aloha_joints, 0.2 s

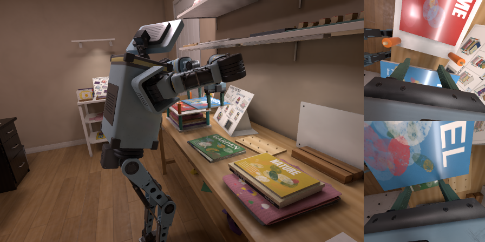R joints 131 55 -104 127 104 -90 -11, 369 -243 248, -2 -5 -100, 99 -16 -1, 70. L joints 119 21 -92 106 99 -92 -14, 416 47 244, 2 5 -100, 99 -16 1, 70. Torso joints 470. Base. Camera -335 -1131 535, 45 83 -31, 86 -50 -7
[2.078, 0.360, -1.599, 1.844, 1.734, -1.605, -0.252, 0.64, 2.294, 0.964, -1.817, 2.213, 1.812, -1.569, -0.197, 0.64, 0.470, 0.000, 0.000, 0.000]

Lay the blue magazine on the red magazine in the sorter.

[2.088, 0.483, -1.571, 1.877, 1.754, -1.623, -0.342, 0.64, 2.312, 0.795, -1.790, 2.148, 1.868, -1.515, -0.101, 0.63, 0.470, 0.000, 0.000, 0.000]
